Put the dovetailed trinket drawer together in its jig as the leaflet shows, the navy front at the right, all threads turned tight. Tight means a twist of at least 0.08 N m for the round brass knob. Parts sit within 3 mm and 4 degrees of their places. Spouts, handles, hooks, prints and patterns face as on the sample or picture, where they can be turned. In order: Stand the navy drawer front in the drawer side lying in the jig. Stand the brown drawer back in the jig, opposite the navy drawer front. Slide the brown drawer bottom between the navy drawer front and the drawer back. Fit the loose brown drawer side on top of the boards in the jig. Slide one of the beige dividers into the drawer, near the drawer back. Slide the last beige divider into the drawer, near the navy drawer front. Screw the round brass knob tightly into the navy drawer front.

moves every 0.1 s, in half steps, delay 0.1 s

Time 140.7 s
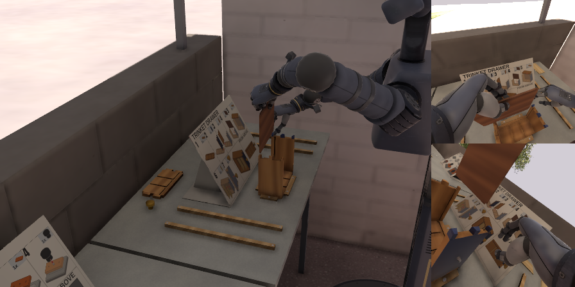C526 R545693673454588485416452476026t515526624i524567626m507567626r491540566l479539559e659665723 L536647628521584551593499463001t513464624i522448624m504448624r490457556l478463557e553582517

L509514522
L509514522
L509514522
L509512522
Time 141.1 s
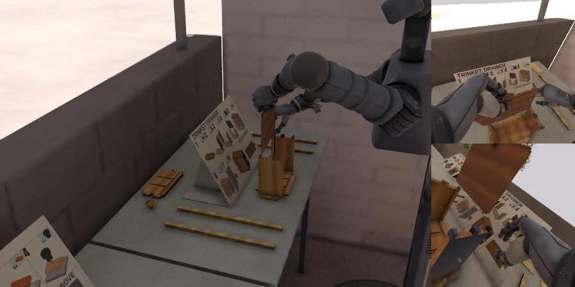C526 R545693673454588485416452476026t515526624i524567626m507567626r491540566l479539559e659665723 L538650633521584551593499464001t513464624i522448624m504448624r490457556l478463557e550582523

L510512520
L506514512
L502514504501498498500
L500510500
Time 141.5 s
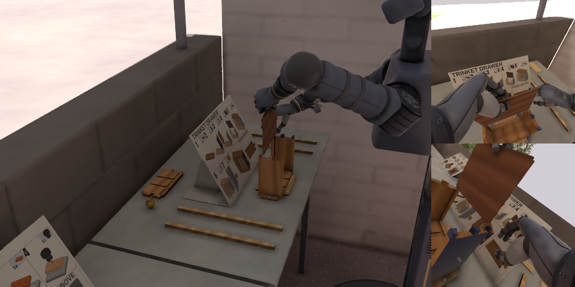C526 R545693673454588485416452476026t515526624i524567626m507567626r491540566l479539559e659665723 L539653637521584551593499464001t513464624i522448624m504448624r490457556l478463557e547584528

L501506498
hold
hold
hold
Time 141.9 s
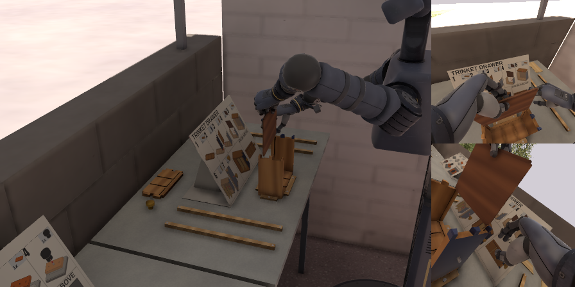C526 R545693673454588485416452476026t515526624i524567626m507567626r491540566l479539559e659665723 L539655637521583551593498464001t513464624i522448624m504448624r490457556l478463557e546585528

hold
hold
hold
L500500500499500502500
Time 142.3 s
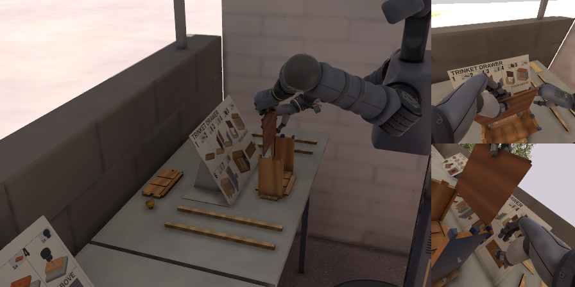C526 R545693673454588485416452476026t515526624i524567626m507567626r491540566l479539559e659665723 L539655637521583551593498464001t513464624i522448624m504448624r490457556l478463557e546585528

L499500502
L499500502500500503500
hold
hold
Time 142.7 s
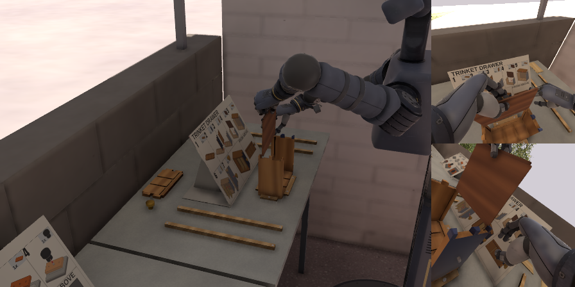C526 R545693673454588485416452476026t515526624i524567626m507567626r491540566l479539559e659665723 L539655637520584551593500464001t513464624i522448624m504448624r490457556l478463557e546585529

hold
hold
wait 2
L501500498498500499500
hold
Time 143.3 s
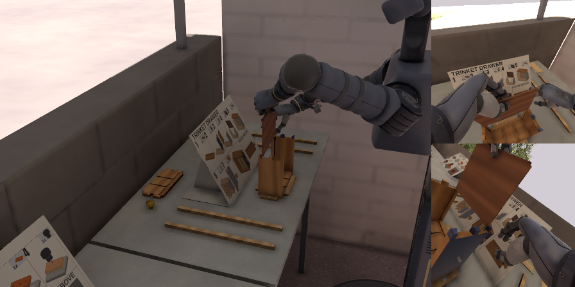C526 R545693673454588485416452476026t515526624i524567626m507567626r491540566l479539559e659665723 L539655637520584551593500464001t513464624i522448624m504448624r490457556l478463557e546585529

hold
hold
hold
hold
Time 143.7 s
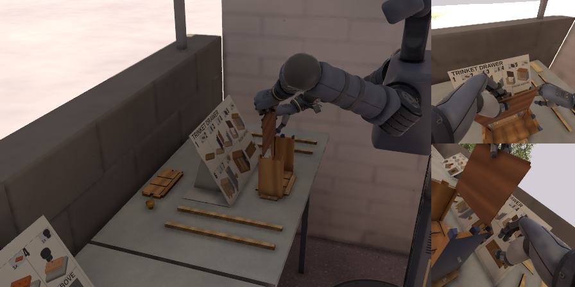C526 R545693673454588485416452476026t515526624i524567626m507567626r491540566l479539559e659665723 L539655637520584551593499464001t513464624i522448624m504448624r490457556l478463557e546585529

L500502500500500497500
L500506503
L500508500
L500508500
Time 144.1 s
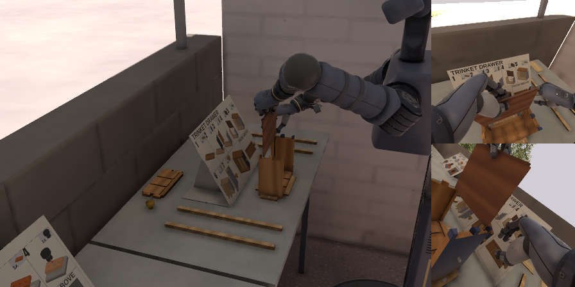C526 R545693673454588485416452476026t515526624i524567626m507567626r491540566l479539559e659665723 L539656637521584550593498464001t513464624i522448624m504448624r490457556l478463557e546585529

L500508497
L499504494
L500504497499500502500
L502504504
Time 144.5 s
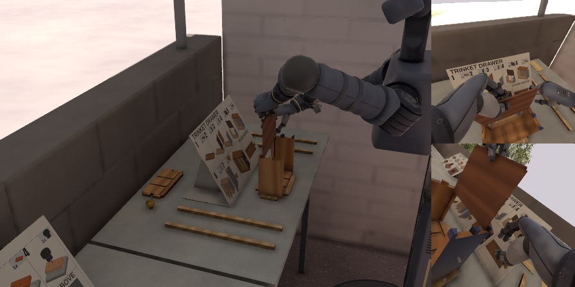C526 R545693673454588485416452476026t515526624i524567626m507567626r491540566l479539559e659665723 L539657636521584550593498464001t513464624i522448624m504448624r490457556l478463557e545586529

L502506507496500502500
L502506504
L502504501
hold
